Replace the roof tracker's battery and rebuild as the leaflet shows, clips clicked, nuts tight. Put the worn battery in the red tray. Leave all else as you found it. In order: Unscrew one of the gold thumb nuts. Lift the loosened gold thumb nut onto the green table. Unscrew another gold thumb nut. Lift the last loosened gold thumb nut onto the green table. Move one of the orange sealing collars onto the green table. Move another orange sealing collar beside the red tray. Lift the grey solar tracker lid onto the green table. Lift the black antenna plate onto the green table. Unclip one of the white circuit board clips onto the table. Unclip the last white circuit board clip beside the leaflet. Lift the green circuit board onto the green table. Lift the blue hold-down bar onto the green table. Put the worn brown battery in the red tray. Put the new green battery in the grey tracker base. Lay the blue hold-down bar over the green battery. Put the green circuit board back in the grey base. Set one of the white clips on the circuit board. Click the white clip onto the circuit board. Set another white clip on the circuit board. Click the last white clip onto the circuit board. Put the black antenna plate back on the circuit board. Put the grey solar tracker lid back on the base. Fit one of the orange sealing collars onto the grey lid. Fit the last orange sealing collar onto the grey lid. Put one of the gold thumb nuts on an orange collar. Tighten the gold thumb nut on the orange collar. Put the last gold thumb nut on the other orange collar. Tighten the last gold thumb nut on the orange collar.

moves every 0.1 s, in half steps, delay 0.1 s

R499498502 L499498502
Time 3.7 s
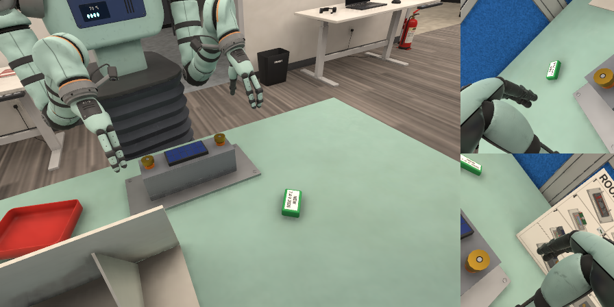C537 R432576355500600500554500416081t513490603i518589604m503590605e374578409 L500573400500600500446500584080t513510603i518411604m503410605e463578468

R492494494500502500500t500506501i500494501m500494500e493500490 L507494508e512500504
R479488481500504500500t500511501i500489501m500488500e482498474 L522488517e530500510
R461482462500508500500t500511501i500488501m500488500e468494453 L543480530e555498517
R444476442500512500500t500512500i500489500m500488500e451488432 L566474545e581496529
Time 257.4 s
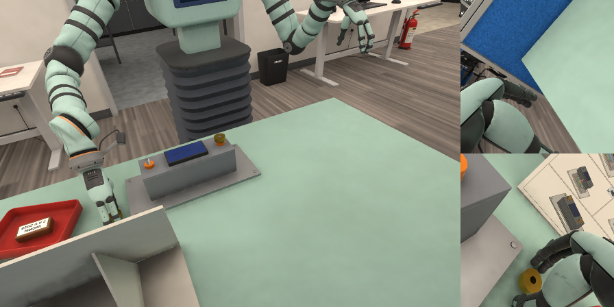C537 R424609343500600500540500408040t513513605i518566605m503566605e381549427 L582562448500600500460500592080t513510603i518411604m503410605e554572512

Rt500512500i500488500m500488500
Rt500502500i500499500m500499500
Rt500507498i500496499m500498499
Rt501510497i500494498m500498499
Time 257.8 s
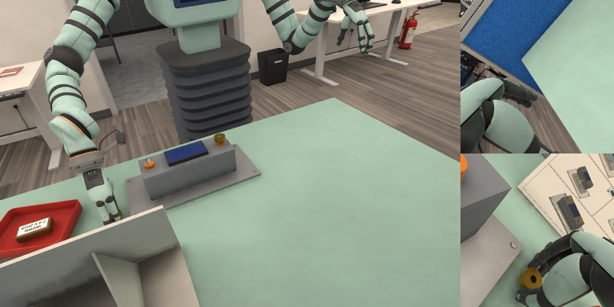C537 R424609343500600500540500408026t513520605i518558605m503558605e380549427 L582562448500600500460500592080t513510603i518411604m503410605e554572512

R501496503i500492498m500496499
R501486503t501506499i500495499
R501476503500498500500
R502462505500490500500
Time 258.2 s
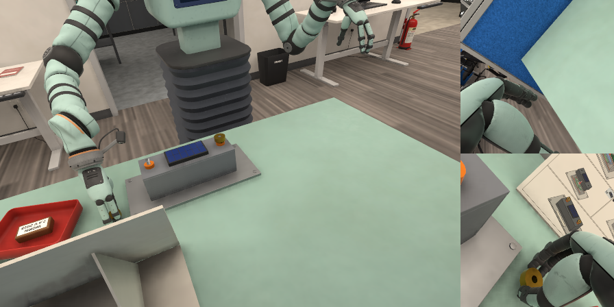C537 R425608343500600500541500409021t513523604i518556605m503557605e380549427 L582562448500600500460500592080t513510603i518411604m503410605e554572512

R505448507500480500500t500507498
R510440512500472500500t500508498i499495499
R517436520500468500500t500509498i499494499
R524440528501468498500m501497500
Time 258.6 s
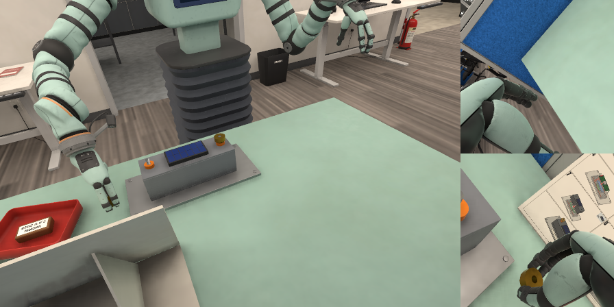C537 R426597345500600500555500417021t513524604i518556605m503557605e376544426 L582562448500600500460500592080t513510603i518411604m503410605e554572512

R531446535501468498500t501509498
R538454540500466500500i500493498m500496499
R541460542500466500500
R542464545503468499500
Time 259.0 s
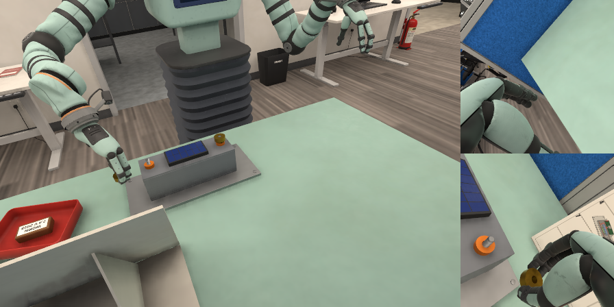C537 R433586352500600499574500433020t513524604i518556605m503557605e372540426 L582562448500600500460500592080t513510603i518411604m503410605e554572512

R540468544503470499500
R535472537501472498500
R527476530501478498500
R520482522501484498500
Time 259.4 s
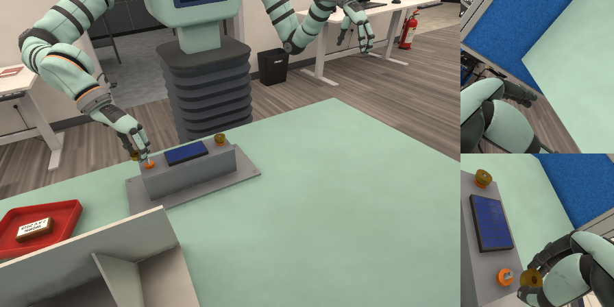C537 R441580361500600500587500450020t513524604i518556605m503557605e371537425 L582562448500600500460500592080t513510603i518411604m503410605e554572512

R512488515500490500500
R507494508
R503496504
R501496503503500499500
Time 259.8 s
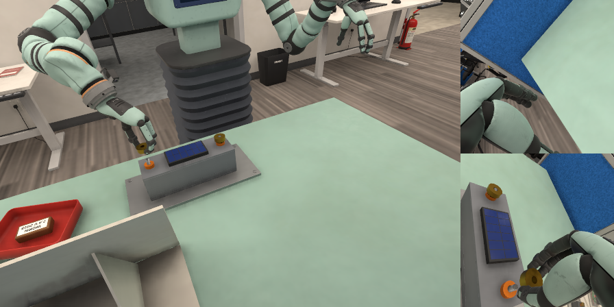C537 R444579363500600500590500456020t513524604i518556605m503557605e372537424 L582562448500600500460500592080t513510603i518411604m503410605e554572512

hold
R499496502500500500500
hold
hold
R501506503497500501500
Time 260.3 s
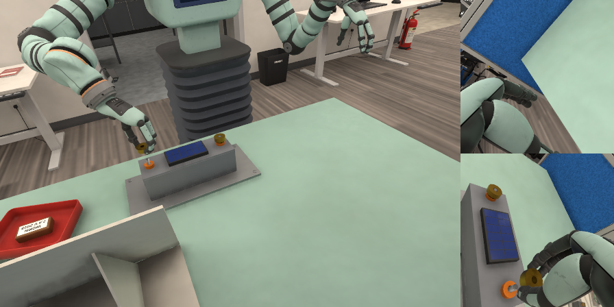C537 R444579363501600501590500456020t513524604i518556605m503557605e372537424 L582562448500600500460500592080t513510603i518411604m503410605e554572512

R501514503496500500500
R501518503496500500500
R498518504
R498514504497500501500
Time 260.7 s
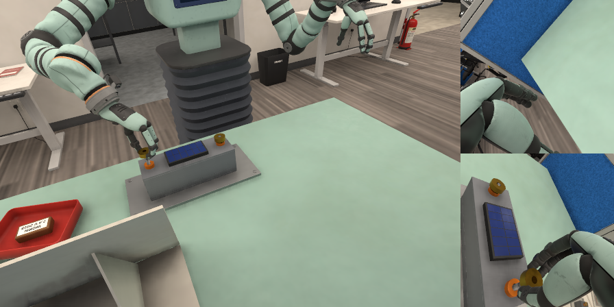C537 R444583363500600499590499456020t513524604i518556605m503557605e372539425 L582562448500600500460500592080t513510603i518411604m503410605e554572512

R501512503
R501510503
R501506503
R501504503
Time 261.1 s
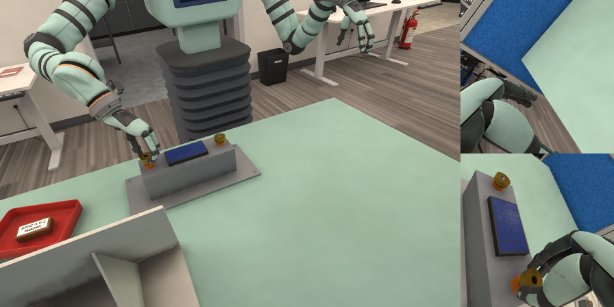C537 R444586363500600498590499456020t513523604i518555605m503557605e372540426 L582562448500600500460500592080t513510603i518411604m503410605e554572512

R500504500500506500500
R500502500500540500500
R501500503500574500500e496516516
R502500501499588497500
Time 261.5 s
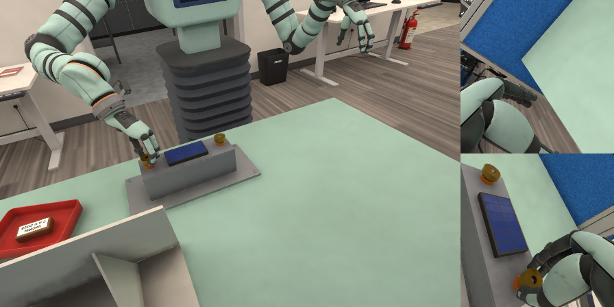C537 R444587363499600498579499438020t513523604i518555605m503556605e372541427 L582562448500600500460500592080t513510603i518411604m503410605e554572512

R500498500497584496500
R500498500496554498500
hold
hold
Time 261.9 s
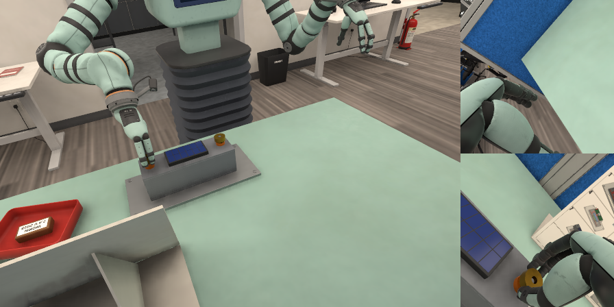C537 R444587363500600497540497408020t513523604i518555605m503556605e375547430 L582562448500600500460500592080t513510603i518411604m503410605e554572512

R499498502500500500500
hold
Rt501508498i500496499
Rt500503500i500499500m500499500
Rt500499500i500501500m500501500
Rt500499500i500501500
Rt500498500i500502500m500502500
Rt500498500i500503500m500503500
Rt500496500i500504500m500504500
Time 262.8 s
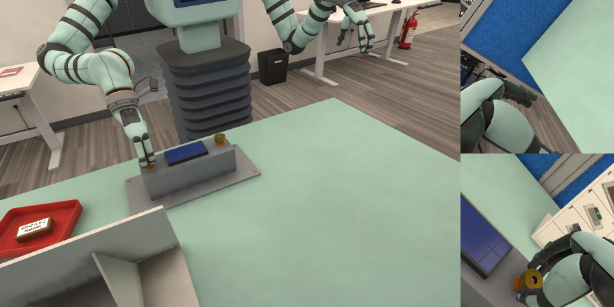C537 R444587363500600497540497408025t512521604i518557605m503558605e375547430 L582562448500600500460500592080t513510603i518411604m503410605e554572512

hold
Rt500497500i500502500
Ri500502500
R498496499
R490496485503500499500
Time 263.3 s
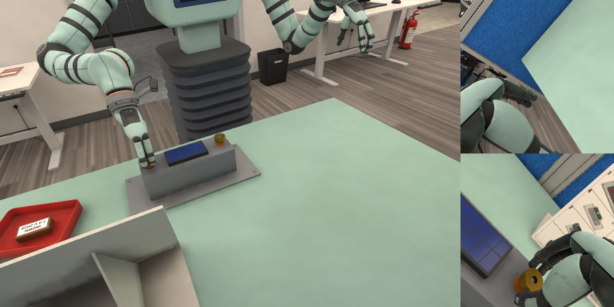C537 R444587363500600497540497408032t512517604i518561605m503562605e375547430 L582562448500600500460500592080t513510603i518411604m503410605e554572512

R485496476504500500500m501501500
R519496494i499500500
R553496519
R540496539t504503500
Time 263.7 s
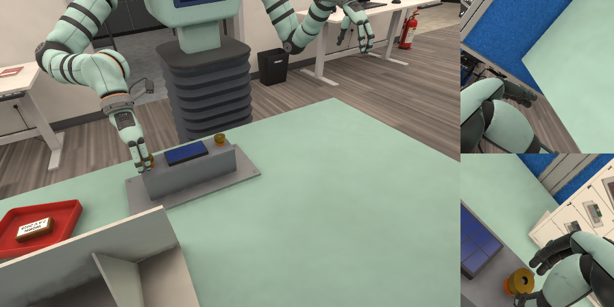C537 R444587360500600499540500408036t510513605i518562605m504562605e376547428 L582562448500600500460500592080t513510603i518411604m503410605e554572512

R499496540500500500500t503504500
R451498512
R427498480
R451498460m499496500
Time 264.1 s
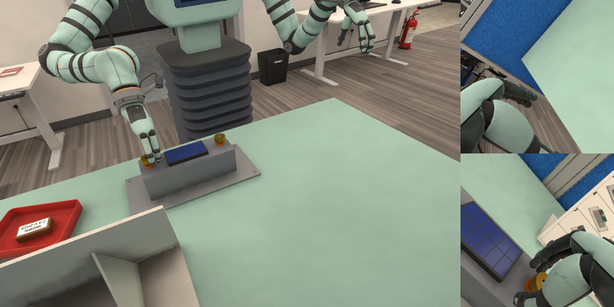C537 R445587366500600499540499408035t513516605i517562605m504566606e374547430 L582562448500600500460500592080t513510603i518411604m503410605e554572513

R497498462
R548498491i500499500
R575498526
R547494543
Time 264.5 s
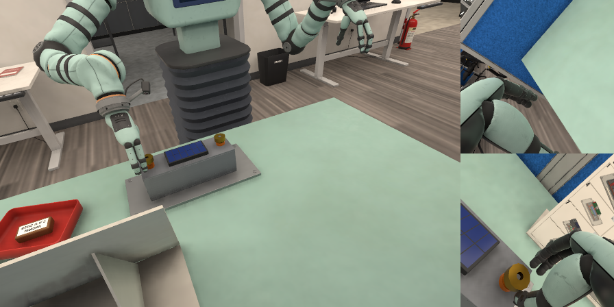C537 R443587360500600500540500408035t510515605i517562605m504562606e376546428 L581561448500600500460500592080t513510603i518411604m503410605e554572512

R503494542
R452498513
R425498479
R449500459
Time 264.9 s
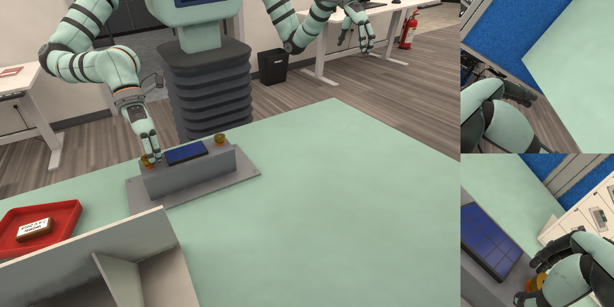C537 R445587366500600499540499408035t513516605i518562605m504566606e374547430 L582562448499600500460500592080t513510603i518411604m503410605e554572513

R496500461
R548496491
R575496526
R549494544
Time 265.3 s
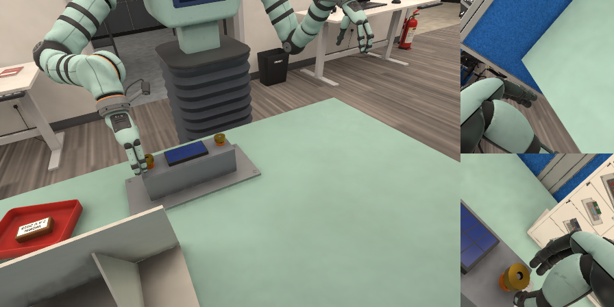C537 R443587360500600500540500408035t510515605i518562605m504562606e376546428 L581561448500600500460500592080t513510603i518411604m503410605e554572512

R502496544
R451498512
R425498479
R449498459
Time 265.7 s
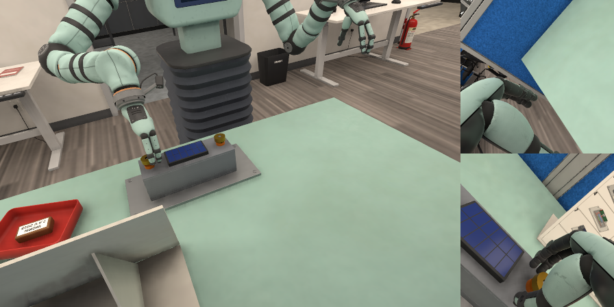C537 R445587366500600499540499408035t513516605i518562605m504566606e374547430 L582562448499600500460500592080t513510603i518411604m503410605e554572513

R496498460m500498499
R549498489
R575498526
R548494546
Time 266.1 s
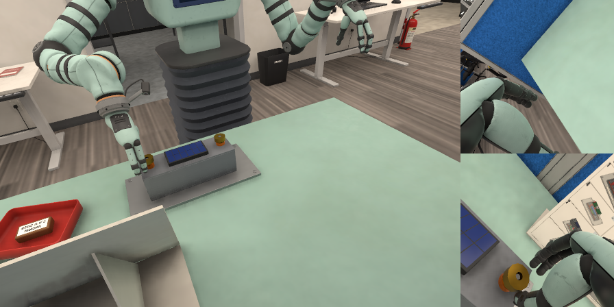C537 R443588359500600500540500408035t510515605i518562605m504562605e376546428 L581561448500600500460500592080t513510603i518411604m503410605e554572512

R502494544
R451496512
R425498479
R451500460
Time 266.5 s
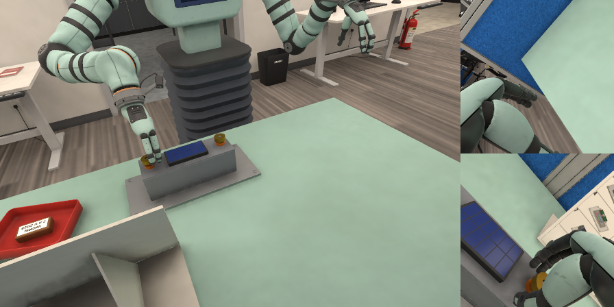C537 R445587366500600499540499408035t513516605i518562605m504566606e374547430 L583562448499600500460500592080t513510603i518411604m503410605e554572513

R497500462
R546498490
R573496525
R549494544
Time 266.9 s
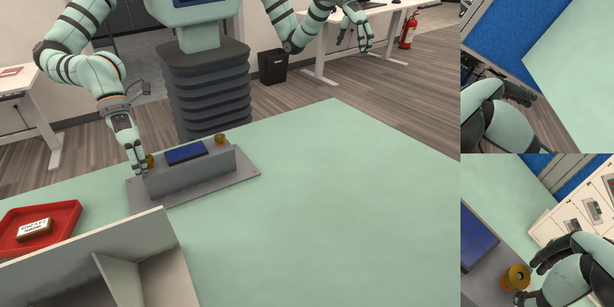C537 R443588360500600500540500408035t511515605i518562605m504562605e376546428 L581561448500600500460500592080t513510603i518411604m503410605e554572512

R503496542
R451496512
R425498479
R451500460
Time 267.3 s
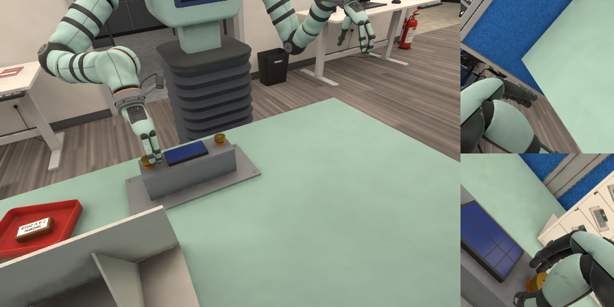C537 R445587366500600499540499408035t513516605i518562605m504566606e374547430 L582562448499600500460500592080t513510603i518411604m503410605e554572513

R496498461
R548496491
R575496526
R547496543
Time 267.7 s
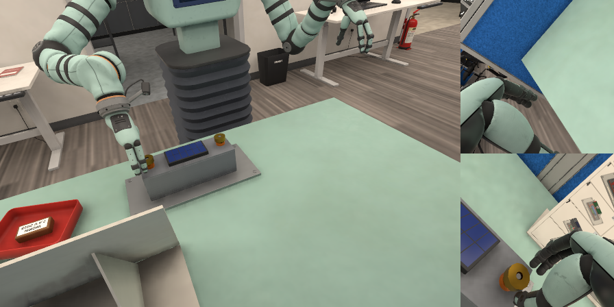C537 R443588360500600500540500408035t510515605i518562605m504562605e376546428 L581561448500600500460500592080t513510603i518411604m503410605e554572512

R502496544
R452496513
R425498479
R451500460
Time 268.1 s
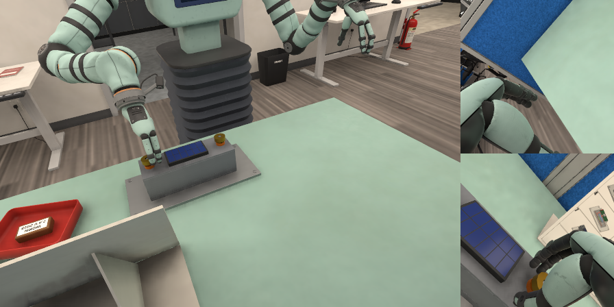C537 R445587366500600499540499408035t513516605i518562605m504566606e374547430 L582562448499600500460500592080t513510603i518411604m503410605e554572513

R496498461
R546496490
R575496526
R547496543
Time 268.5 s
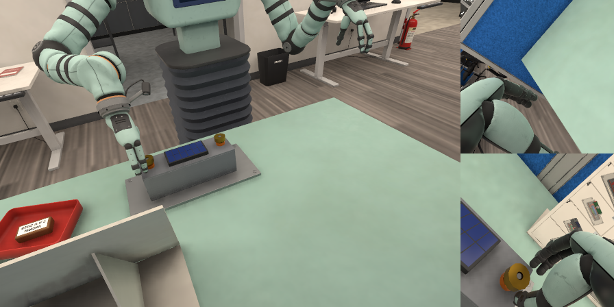C537 R443588360500600500540500408035t511515605i518562605m504562605e376546428 L581561448500600500460500592080t513510603i518411604m503410605e554572512

R501496541
R451496512
R425498479
R451500460
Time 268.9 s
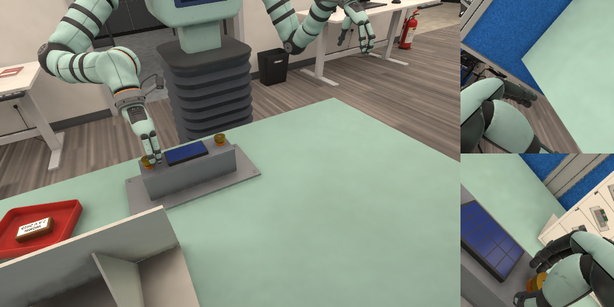C537 R445587366500600499540499408035t513516605i518562605m504566606e374547430 L582562448499600500460500592080t513510603i518411604m503410605e554572513

R496498461
R548496491
R575496526
R547496543
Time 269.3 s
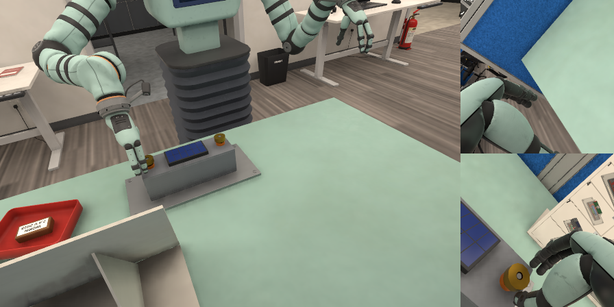C537 R443588360500600500540500408035t510515605i518562605m504562605e376546428 L581561448500600500460500592080t513510603i518411604m503410605e554572512

R500496543
R452496513
R429496481
R466498480
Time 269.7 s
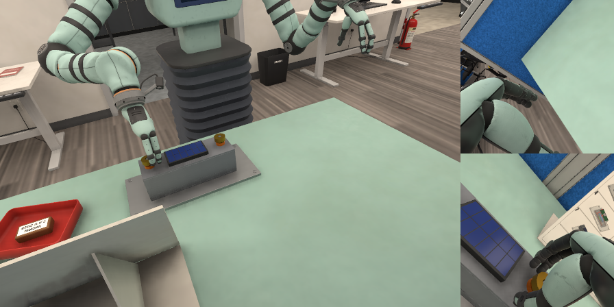C537 R445587366500600499540499408035t513516605i518562605m504566606e374547430 L582562448499600500460500592080t513510603i518411604m503410605e554572513

R516498491
R528496499i500497500
Ri500499500
R504496502
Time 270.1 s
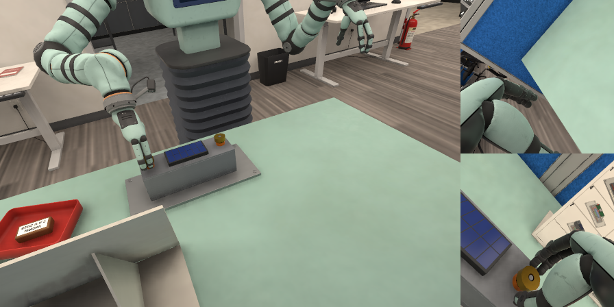C537 R443588363500600500540500408033t513516605i518562605m504562605e374546429 L582562448500600500460500592080t513510603i518411604m503410605e554572512

hold
hold
hold
hold
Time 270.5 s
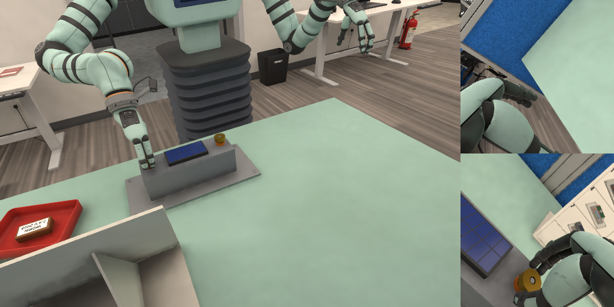C537 R444587363500600500540500408033t513517605i518562605m504562605e375546429 L582562448500600500460500592080t513510603i518411604m503410605e554572513

R499498502
hold
R499496502
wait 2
R489498487
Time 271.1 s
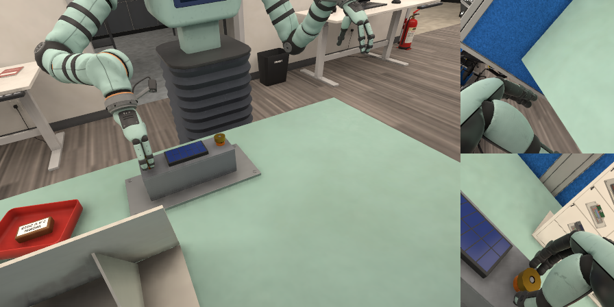C537 R444588363500600500540500408033t513517605i518562605m504562605e375546429 L582562448500600500460500592080t513510603i518411604m503410605e554572512

R486500479
R521498495
R555498520500500500500t500501500
R538498538
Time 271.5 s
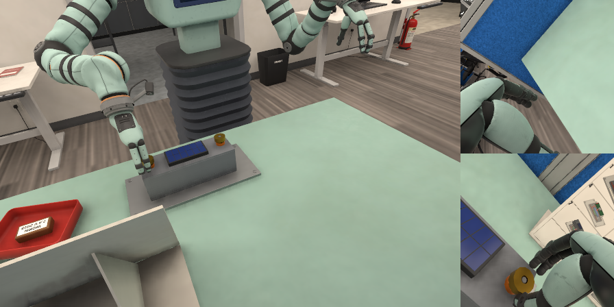C537 R444588360500600500540500408037t511513605i518562605m504562605e376546428 L582562448500600500460500592080t513510603i518411604m503410605e554572512

R497496539
R452496513
R427496480
R453498461
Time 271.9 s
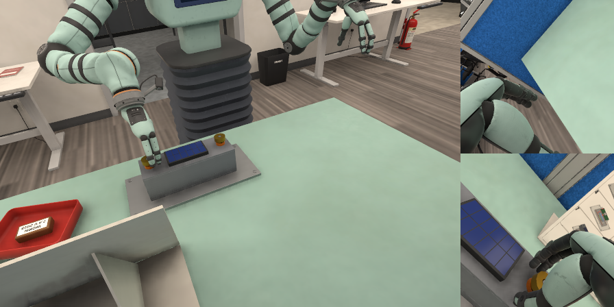C537 R445588366500600499540499408035t513516605i518562605m504566606e374547430 L582562448500600500460500592080t513510603i518411604m503410605e554572512

R496498461
R546498490
R575498526
R549496544
